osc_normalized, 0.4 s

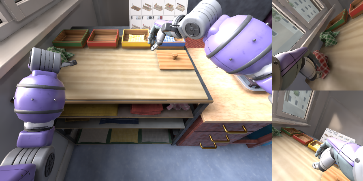R 667 -67 178, 24 32 -92, 93 21 31, 20, tips 15 29 125, 21 65 125, 4 64 125, -13 65 122. L 575 396 59, 2 33 -94, -68 -69 -25, 16, tips 15 -32 124, 21 -63 125, 4 -63 125, -13 -64 122. Base. Head 0 50. Camera 196 0 435, 64 0 -77, 0 -100 0

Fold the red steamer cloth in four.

[0.000, 0.000, 0.000, 0.000, 0.000, 0.000, 0.58, 0.000, 0.000, 0.000, 0.000, 0.000, 0.000, 0.000, 0.000, 0.000, 0.000, 0.000, 0.000, 0.000, 0.000, -0.042, 0.000, 0.000, 0.000, 0.63, 0.000, 0.000, 0.000, 0.000, 0.000, 0.000, 0.000, 0.000, 0.000, 0.000, 0.000, 0.000, 0.000, 0.000, 0.000, 0.000, 0.000]
